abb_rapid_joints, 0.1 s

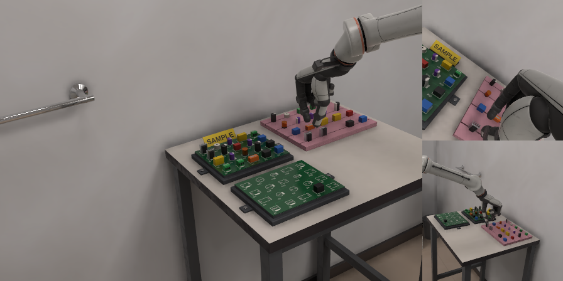R joints 2 25 86 -3 35 -16, 785 7 76, 3 1 -100, 100 3 3, 4, tips 21 48 177, 22 85 178, 9 62 105, -14 57 94, -30 55 85. Torso joints 348. Base. Camera -234 803 654, 81 -39 -44, -46 -88 -8
MoveAbsJ [2.2,25.0,85.9,-3.2,35.1,-16.4], vmax, fine, tool0;
g_MoveTo 4.0;
Set_thumb [21.0,48.1,176.6];
Set_index [22.4,85.1,178.3];
Set_middle [8.9,61.8,105.5];
Set_ring [-14.1,57.3,93.6];
Set_little [-30.4,55.4,84.8];
Set_torso [347.8];
Set_base [0.0,0.0,0.0];

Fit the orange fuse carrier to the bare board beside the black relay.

MoveAbsJ [4.3,30.7,77.7,-1.7,37.2,-20.2], vmax, fine, tool0;
g_MoveTo 3.8;
Set_thumb [21.0,47.9,176.6];
Set_index [22.5,84.7,178.6];
Set_middle [8.8,61.5,105.4];
Set_ring [-14.1,57.3,93.7];
Set_little [-30.0,55.2,84.7];
Set_base [-0.1,0.0,0.0];
